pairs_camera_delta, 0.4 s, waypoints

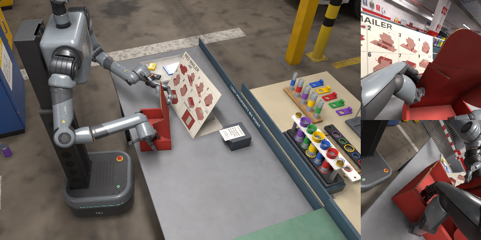R -138 124 1740, 30 68 67, -17 -65 74, 70, tips 17 3 124, 27 89 125, 6 90 124, -16 90 121. L -83 -95 1791, 15 98 -15, -98 13 -12, 0, tips 16 -44 119, 25 -58 123, 6 -63 124, -14 -65 121. Base. Camera 1353, 0 -70 -71

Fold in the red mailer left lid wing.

R: position x=-2 y=+4 z=+7 rotation rx=-1.4 ry=-0.8 rz=+1.0 grip=+1 thumb thumb_x=-2 thumb_y=+3 thumb_z=+1 index index_x=+1 index_y=+3 index_z=+0 middle middle_x=+0 middle_y=-1 middle_z=+0 ring ring_x=+1 ring_y=-4 ring_z=+0 | L: position x=-2 y=+4 z=-1 rotation rx=-0.4 ry=-0.3 rz=+0.4 grip=+3 thumb thumb_x=+0 thumb_y=+1 thumb_z=+0 index index_x=+0 index_y=-1 index_z=+0 middle middle_x=+0 middle_y=-1 middle_z=+0 ring ring_x=+0 ring_y=-2 ring_z=+0 | base forward=+0 left=+0 turn_left=-0.1
